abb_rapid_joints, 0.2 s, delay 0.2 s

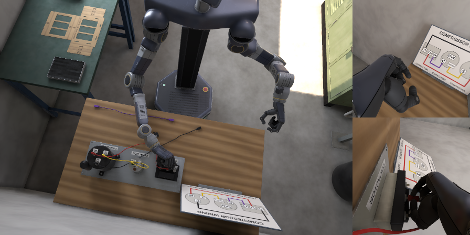R joints 26 46 -53 56 109 -28 -135, 725 -82 65, 89 13 -44, 2 95 31, 0, tips 12 40 104, 18 61 110, 6 45 63, -10 43 56, -22 42 51. L joints 84 60 -53 112 64 -73 68, 498 362 265, 51 -57 -64, -75 -67 0, 9, tips 17 -29 107, 18 -64 107, 7 -43 74, -10 -40 66, -21 -39 59. Torso joints 541. Base. Camera 869 -80 1360, -32 2 -95, -9 99 5
T_ROB_R: MoveAbsJ [25.6,46.4,-53.4,55.5,109.2,-27.9,-134.9], vmax, fine, tool0;
T_ROB_R: g_MoveTo 0.0;
T_ROB_R: Set_thumb [12.4,40.2,104.0];
T_ROB_R: Set_index [17.6,61.4,109.7];
T_ROB_R: Set_middle [6.5,45.4,62.8];
T_ROB_R: Set_ring [-10.3,43.2,56.1];
T_ROB_R: Set_little [-21.9,41.7,51.3];
T_ROB_L: MoveAbsJ [83.9,60.3,-53.3,111.5,63.8,-72.9,67.7], vmax, fine, tool0;
T_ROB_L: g_MoveTo 9.2;
T_ROB_L: Set_thumb [17.2,-29.5,106.5];
T_ROB_L: Set_index [17.6,-64.3,107.5];
T_ROB_L: Set_middle [6.5,-43.1,73.8];
T_ROB_L: Set_ring [-9.8,-39.9,66.0];
T_ROB_L: Set_little [-21.4,-39.4,59.4];
Set_torso [540.6];
Set_base [0.0,0.0,0.0];

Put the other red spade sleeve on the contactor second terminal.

T_ROB_R: MoveAbsJ [23.1,44.9,-50.1,51.1,112.1,-30.1,-141.1], vmax, fine, tool0;
T_ROB_R: Set_thumb [21.5,63.1,87.1];
T_ROB_R: Set_index [25.6,28.5,83.8];
T_ROB_R: Set_middle [6.5,45.2,63.4];
T_ROB_R: Set_ring [-10.6,42.7,55.4];
T_ROB_R: Set_little [-21.2,40.8,51.9];
T_ROB_L: MoveAbsJ [83.4,60.6,-53.3,111.0,63.6,-72.9,68.0], vmax, fine, tool0;
T_ROB_L: g_MoveTo 9.4;
T_ROB_L: Set_thumb [17.3,-29.4,106.5];
T_ROB_L: Set_index [17.5,-64.2,107.3];
T_ROB_L: Set_middle [6.5,-43.2,74.0];
T_ROB_L: Set_ring [-9.9,-39.8,66.0];
T_ROB_L: Set_little [-20.8,-39.5,59.6];
Set_torso [539.4];
Set_base [0.0,-0.1,0.0];
